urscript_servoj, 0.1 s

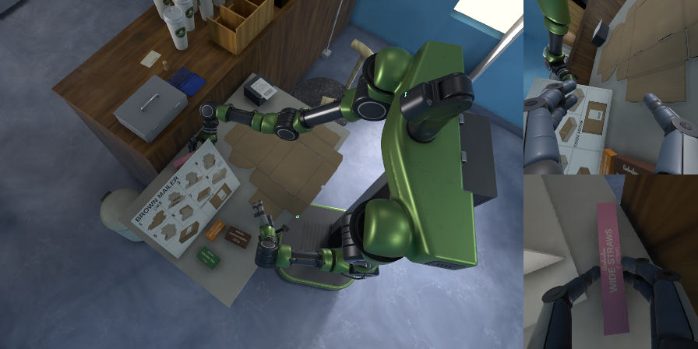R joints 7 33 52 46 -96 24, 710 -167 827, 48 35 -80, 69 -71 11, 25, tips 0 -21 145, 12 22 146, -12 21 147. L joints 7 -23 123 37 -107 -54, 351 64 902, 32 -89 -34, -49 15 -86, 95, tips 0 57 146, 12 -55 147, -12 -55 147. Torso joints 634. Base. Camera 338 435 2170, 4 -39 -92, -98 -19 4
servoj([0.1299, 0.5732, 0.9145, 0.7960, -1.6795, 0.4165]) # right
rq_move(204) # right
set_thumb([0.000, -0.021, 0.145]) # right
set_index([0.012, 0.022, 0.146]) # right
set_middle([-0.012, 0.021, 0.147]) # right
servoj([0.1303, -0.3964, 2.1441, 0.6379, -1.8614, -0.9465]) # left
rq_move(63) # left
set_thumb([0.000, 0.057, 0.146]) # left
set_index([0.012, -0.055, 0.147]) # left
set_middle([-0.012, -0.055, 0.147]) # left
set_torso([0.634])
set_base([0.000, 0.000, 0.0000])

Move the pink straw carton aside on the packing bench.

servoj([0.1876, 0.4621, 1.1523, 0.8090, -1.7786, 0.4997]) # right
rq_move(234) # right
set_thumb([0.000, -0.013, 0.143]) # right
set_index([0.012, 0.016, 0.145]) # right
set_middle([-0.012, 0.013, 0.145]) # right
servoj([0.1297, -0.3970, 2.1449, 0.6377, -1.8609, -0.9459]) # left
rq_move(61) # left
set_base([0.000, 0.000, 0.0001])
